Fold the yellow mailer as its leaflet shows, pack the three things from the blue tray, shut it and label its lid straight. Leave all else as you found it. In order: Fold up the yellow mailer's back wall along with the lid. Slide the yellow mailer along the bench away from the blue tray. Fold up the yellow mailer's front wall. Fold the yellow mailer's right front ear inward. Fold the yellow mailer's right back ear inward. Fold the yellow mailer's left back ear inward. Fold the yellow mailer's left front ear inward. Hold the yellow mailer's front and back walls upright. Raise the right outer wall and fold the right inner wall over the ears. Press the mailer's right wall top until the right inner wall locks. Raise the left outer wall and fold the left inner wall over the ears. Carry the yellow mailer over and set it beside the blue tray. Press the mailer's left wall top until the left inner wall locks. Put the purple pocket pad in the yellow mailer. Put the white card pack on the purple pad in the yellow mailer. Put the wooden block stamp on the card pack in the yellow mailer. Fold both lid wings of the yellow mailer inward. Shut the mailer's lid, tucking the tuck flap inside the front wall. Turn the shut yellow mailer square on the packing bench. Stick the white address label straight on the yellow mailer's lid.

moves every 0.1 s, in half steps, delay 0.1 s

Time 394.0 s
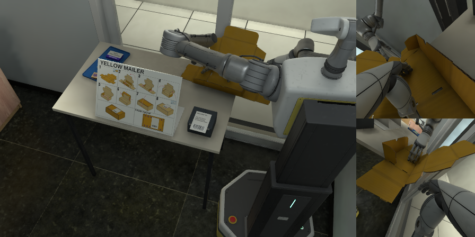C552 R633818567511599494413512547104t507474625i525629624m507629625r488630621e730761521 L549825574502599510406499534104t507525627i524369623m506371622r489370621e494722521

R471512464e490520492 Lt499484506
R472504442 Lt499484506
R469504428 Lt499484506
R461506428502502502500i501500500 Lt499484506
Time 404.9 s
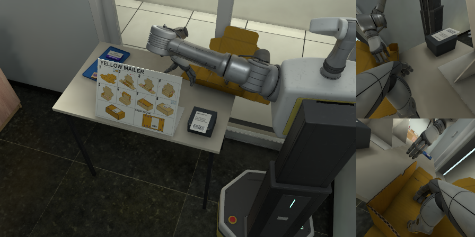C552 R574822559500600500408500539055t513517634i525588635m507589635r489588631e681775522 L497810552476595483406481527104t507525626i525371624m506371625r489370621e483704503

Rm499489500 L511536518504500499500
Rt501503500 L519516541504500497500e519522539
L529508560501500496500r499500500
Rt500501500m500495500 L536504569499500496500
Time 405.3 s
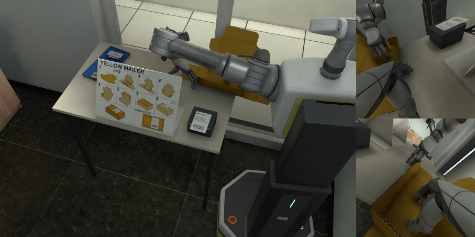C552 R574822559500600500408500539051t513518634i525588635m506583635r489588631e681775522 L500818558477596485405481526104t507525626i525371624m506371625r490370621e485710508

Rm500496501 L542504564497502494500
Rt500500501m500497501 L556506551495506493500
Rt500499501m500498501 L570508539492510489500
Rm500500501 L581508524492514487500e544530553
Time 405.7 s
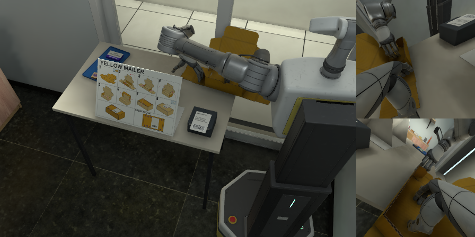C552 R574822559500600500408500539051t513518634i525588635m506583635r489588631e681775522 L510820571481597482405487530104t507525626i525371624m506371625r489371621e492717520

Rt500498501m500501501 L584506514492518487500
Rt499497501 L577502499494518491500
Rt499496501m501502501 L566500482497514496500
Rt499495500m501503501 L549498469500510498500
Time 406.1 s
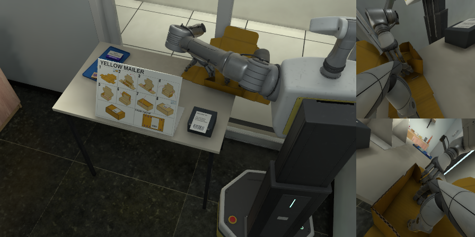C552 R574822559500600499408501539051t513519634i525588635m506583635r489588631e681775522 L527821573486597479409496542104t507525626i524373625m506371625r488370621e500722528

Rt499494500i500499501m501504501 L533498468500508500500i501498499
Rt499493500 L517500479500504500500i501498499
Rt499492500m500505501 L505492493502500500500
Rt499491500i499498500m500506501 L497472496504492499500
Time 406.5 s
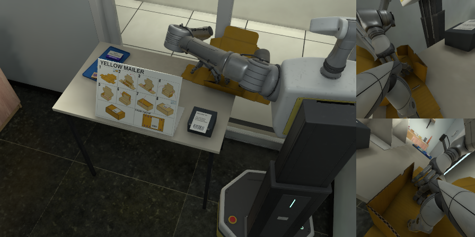C552 R574822559500600499408500540052t513518634i525588636m507584635r489588631e681775522 L533821568485597480411496546104t507525626i525371624m506371625r488370621e499720527

Rt498490500m500506501 L493452495508486499500
Rt498490500m500506501 L492446491510482498500e470456465
Rt498489500e499504496 L494446491511478496500i500501500e468452459
Rm500507501 L494448489513474496500
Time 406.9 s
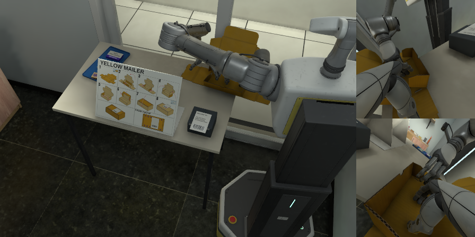C552 R574822559499600499408500540055t513515634i524588635m506586635r489588631e681775522 L532811567488598484407494535104t507525626i525370624m506371625r488370621e493713521

L492450489513472496500
Rt499491500m501507501 L492460489511476496500
L497472492510482496500
Rt499493501m501505502 L500486498
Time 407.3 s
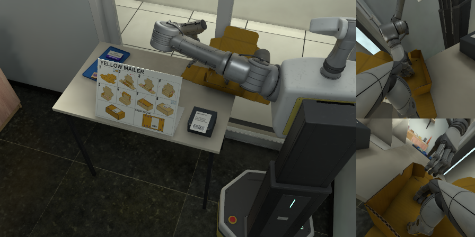C552 R574822559499600499408500540059t512512634i524588635m506588635r489588631e681775522 L530802565493599492402494517104t507525626i525371624m506371625r488370621e486704510

Rt499494501 L500494500
L500500500500500500500
Rt499495500i501498500 L502500500
hold
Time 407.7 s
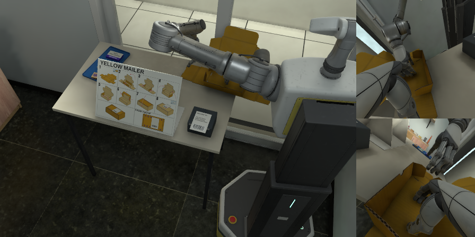C552 R574822559500600499408500540059t512512634i524588635m507588635r489588631e681775522 L530801565494600493401495514104t507525626i525371624m506371625r488370621e485702507

L500498500498498500500t499505498i500498499m500498499r500498498
Rt499496500 L490500504492490499500t499508493i500495496m500494495r500494495
Rm500504502 L483504509486484498500t499510491i500492492m500491492r500492493
L478506512481478497500t499508491i500490490m500490490r500490491
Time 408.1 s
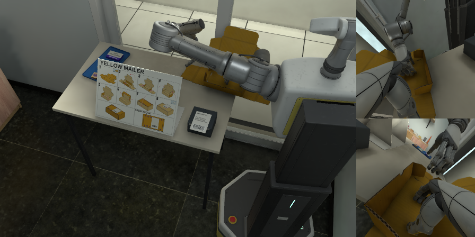C552 R574822559500600500408500540059t512513634i525588635m507588635r489588631e681775522 L529801565495599489401496510104t506532622i525368621m506367621r488366617e485703507

Rt499497500 L472506515477474498500t500506495i500492492m500492492r500492492
L470506515475470498500i500495496
Rm499504502 L470508513475470498500
Rt500498500 L470506513476472500500
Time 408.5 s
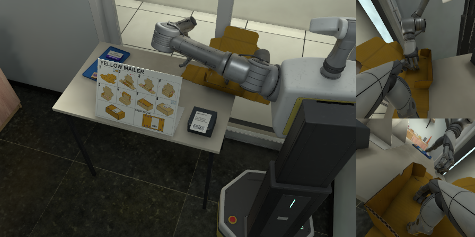C552 R574822559500600500408500540059t512512634i525588635m507588635r489588631e681775522 L523802568501596472401498490104t506539615i525358612m506357612r488357608e487706511

L470506515476472500500e517518529
Rm499503502 L468508516475472498500
L472508515475472498500
Rt500499500 L482510513475472498500
